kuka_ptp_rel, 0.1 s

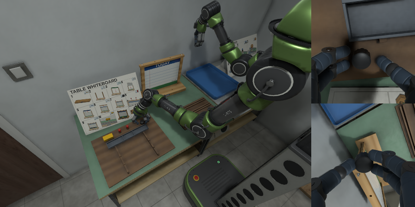R joints -16 42 94 -25 -99 -154, 683 -98 387, 5 -1 -100, -92 38 -5, 18, tips 0 -19 145, 12 16 147, -12 17 146. L joints 16 13 78 -37 -74 -111, 540 418 25, 0 0 -100, 18 98 0, 37, tips 0 28 145, 12 -27 146, -12 -27 146. Torso joints 679. Base. Camera -37 666 874, 58 -36 -73, -52 -86 1

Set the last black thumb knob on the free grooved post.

R: GRIP(3.2)
L: GRIP(30.0)
L: SET_index({index_x 0.0, index_y 1.0, index_z 0.0})
L: SET_middle({middle_x 0.0, middle_y 1.0, middle_z 0.0})
